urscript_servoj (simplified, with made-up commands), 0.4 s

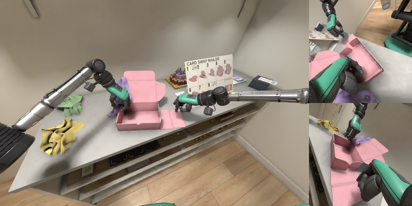R joints 124 59 -141 103 -16 15 106, 538 -179 80, 16 26 -95, 59 75 30, 0, tips 21 44 80, 17 48 125, 6 44 74, -10 40 66, -22 39 60. L joints 72 29 -52 76 81 -94 -57, 554 128 108, 3 25 -97, 10 96 25, 23, tips 12 -25 124, 21 -63 125, 4 -64 125, -12 -64 122, -21 -42 51. Torso joints 229. Base. Head -6 33. Camera 151 -9 487, 75 -9 -66, -10 -99 1
right: servoj([2.1590, 1.0352, -2.4595, 1.8052, -0.2813, 0.2655, 1.8555])
right: rq_move(255)
right: set_thumb([0.021, 0.044, 0.080])
right: set_index([0.017, 0.048, 0.125])
right: set_middle([0.006, 0.044, 0.074])
right: set_ring([-0.010, 0.040, 0.066])
right: set_little([-0.022, 0.039, 0.060])
left: servoj([1.2613, 0.5100, -0.9155, 1.3329, 1.4118, -1.6406, -0.9962])
left: rq_move(193)
left: set_thumb([0.012, -0.025, 0.124])
left: set_index([0.021, -0.063, 0.125])
left: set_middle([0.004, -0.064, 0.125])
left: set_ring([-0.012, -0.064, 0.122])
left: set_little([-0.021, -0.042, 0.051])
set_torso([0.229])
set_base([0.000, 0.000, 0.0000])
set_head([-0.1017, 0.5789])

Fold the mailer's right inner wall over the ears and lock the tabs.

right: servoj([2.1002, 1.0244, -2.4329, 1.7026, -0.4705, 0.3318, 1.9720])
right: set_thumb([0.022, 0.044, 0.081])
right: set_index([0.017, 0.047, 0.125])
left: servoj([1.2715, 0.4948, -0.9043, 1.3280, 1.4092, -1.6596, -0.9849])
left: set_index([0.020, -0.064, 0.125])
left: set_middle([0.003, -0.064, 0.125])
left: set_little([-0.021, -0.041, 0.051])
set_torso([0.230])
set_base([0.000, 0.000, -0.0001])
set_head([-0.0993, 0.5791])
